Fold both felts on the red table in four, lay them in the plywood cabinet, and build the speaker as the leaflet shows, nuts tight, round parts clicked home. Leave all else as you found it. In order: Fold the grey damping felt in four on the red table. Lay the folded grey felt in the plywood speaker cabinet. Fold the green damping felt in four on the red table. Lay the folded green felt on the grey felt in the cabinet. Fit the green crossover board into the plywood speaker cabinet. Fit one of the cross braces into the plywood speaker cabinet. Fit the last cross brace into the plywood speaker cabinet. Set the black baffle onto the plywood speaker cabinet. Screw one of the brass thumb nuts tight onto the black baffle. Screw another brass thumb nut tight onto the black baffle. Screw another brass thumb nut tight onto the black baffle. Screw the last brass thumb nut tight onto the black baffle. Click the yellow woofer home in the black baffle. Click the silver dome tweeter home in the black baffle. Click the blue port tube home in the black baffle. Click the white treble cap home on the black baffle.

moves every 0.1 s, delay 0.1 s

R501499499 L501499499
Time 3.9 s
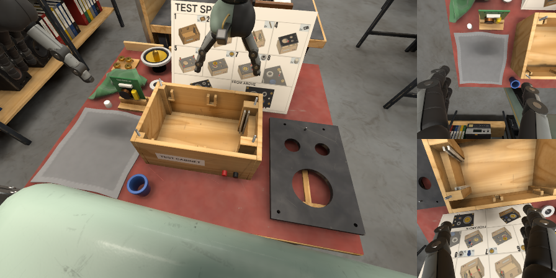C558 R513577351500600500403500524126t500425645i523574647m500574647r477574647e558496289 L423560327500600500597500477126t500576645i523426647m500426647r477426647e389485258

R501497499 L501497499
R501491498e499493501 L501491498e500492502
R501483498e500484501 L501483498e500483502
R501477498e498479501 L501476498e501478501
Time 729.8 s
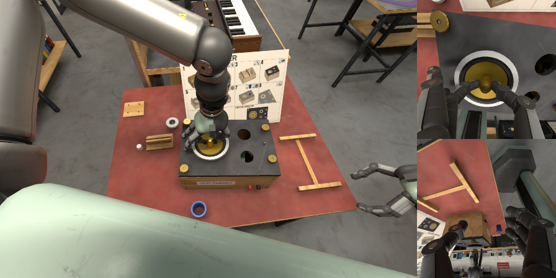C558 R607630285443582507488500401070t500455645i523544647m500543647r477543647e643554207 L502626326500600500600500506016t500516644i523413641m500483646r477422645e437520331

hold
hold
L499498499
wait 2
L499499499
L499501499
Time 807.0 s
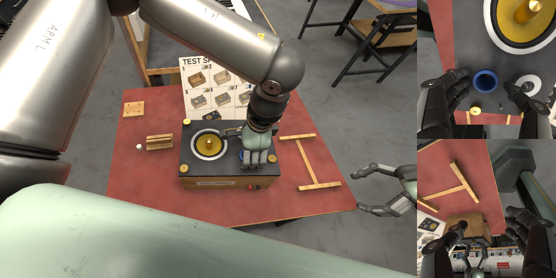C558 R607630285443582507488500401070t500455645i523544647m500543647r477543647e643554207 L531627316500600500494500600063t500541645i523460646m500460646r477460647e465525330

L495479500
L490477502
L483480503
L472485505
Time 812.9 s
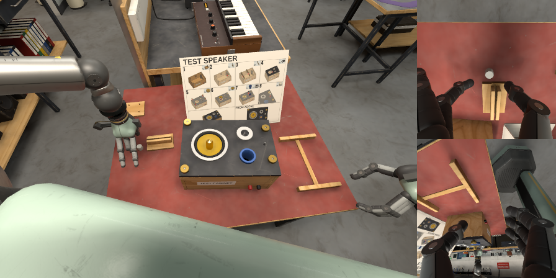C558 R608631285443582507488500401070t500455645i523544647m500543647r477543647e644554207 L429654342500600500494500600054t500541645i523397629m500470647r477398629e376549305

L499503500t500497500m500506499
L499503500t500488497i500502502m500521494r500504503
L500503500t500498500i500500499m500499500r500500499
L500502500t500496499i500500499m500499500r500499499
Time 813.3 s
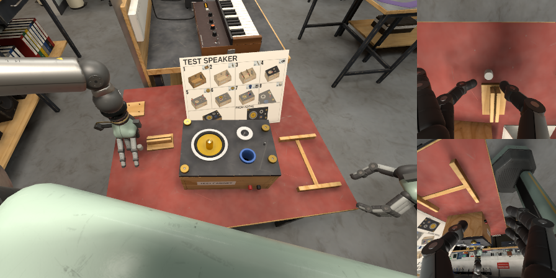C558 R608630285443582507488500401070t500455645i523544647m500543647r477543647e644554207 L429655343500600500494500600036t500532645i523398630m500479645r477399630e376549305

L499502500t500500501i500498498m500489503
L499503500i500498498m500494501
L499503500
L499502500i500496496
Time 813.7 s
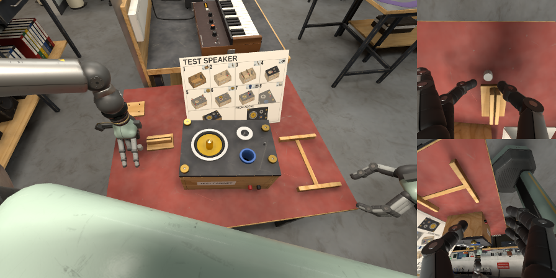C558 R608630285443582507488500401070t500455645i523544647m500543647r477543647e644554207 L429656343500600500494500600038t500529645i523400632m500474646r477397629e377550306

L499502500i500497497
L499503500i500497498
L499503500
L499503500i500497497e502505502
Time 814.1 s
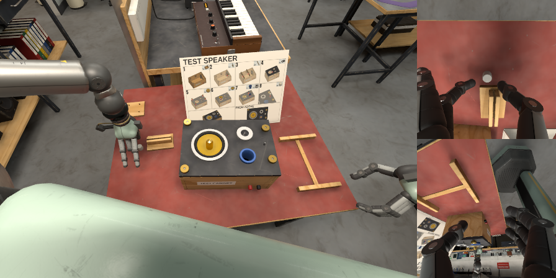C558 R608630285443582507488500401070t500455645i523544647m500543647r477543647e644554207 L429658344500600500494500600039t500529645i523401632m500472646r477398629e377550306

L499502500e500507500
L499502500
hold
L500500500
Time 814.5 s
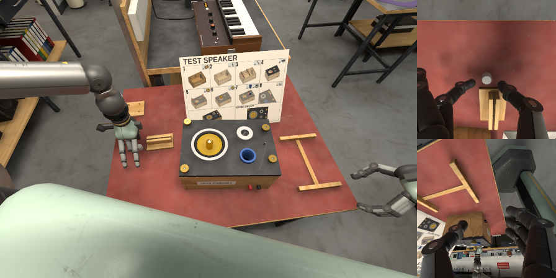C558 R608630285443582507488500401070t500455645i523544647m500543647r477543647e644554207 L428659344500600500494500600039t500529645i523398629m500472646r477398629e377551306

hold
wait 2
L499501499
L500503499
L500505499
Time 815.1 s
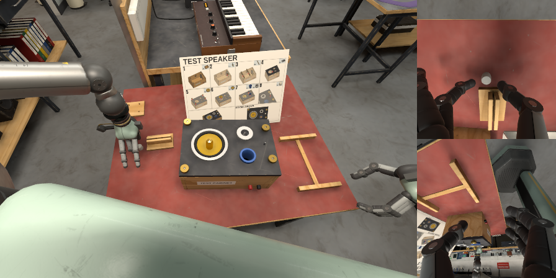C558 R608630285443582507488500401070t500455645i523544647m500543647r477543647e644554207 L428659344500600500494500600039t500529645i523398629m500472646r477398629e377552306

L500507499
L499507499
L499507499
L500506499
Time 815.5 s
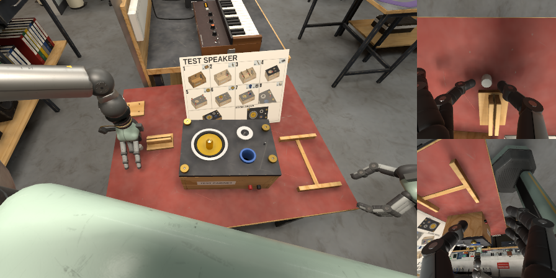C558 R608630285443582507488500401070t500455645i523544647m500543647r477543647e644554207 L428662344500600500494500600039t500529645i523398629m500472646r477398629e378553307

L500504499
hold
hold
hold
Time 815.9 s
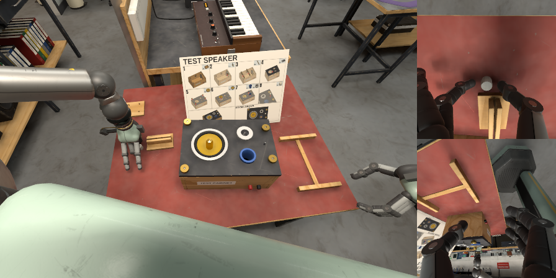C558 R608630285443582507488500401070t500455645i523544647m500543647r477543647e644554207 L428664344500600500494500600039t500529645i523398629m500472646r477398629e378554307

Lt500496500m500503500
Lt500495500m500505500
Lt500495500
Lt500495500m500505500
Lt500495500m500505500
Lt500495500m500505500
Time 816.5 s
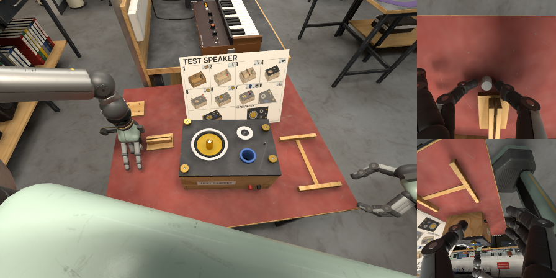C558 R608630285443582507488500401070t500455645i523544647m500543647r477543647e644554207 L428664344500600500494500600029t500524645i523398629m500477646r477398629e378553307

Lt500495500m500505500
Lt500495500m500505500
Lt500495500m500505500
Lt500495498m500507497
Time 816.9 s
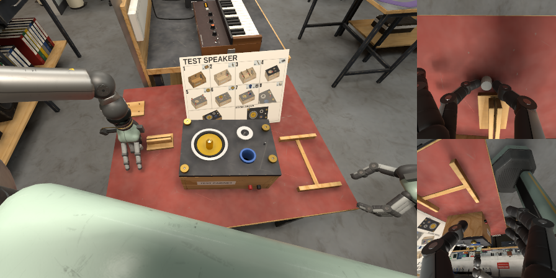C558 R608630285443582507488500401070t500455645i523544647m500543647r477543647e644554207 L428664344500600500494500600019t500519645i523398629m500482647r477398629e378553307

Lt500486494i500505504m500522490r500505504
Lt500478489i500506505m500534481r500506505
Lt500476488i500506505m500536479r500506505
Lt500476488i500506505m500536479r500506505
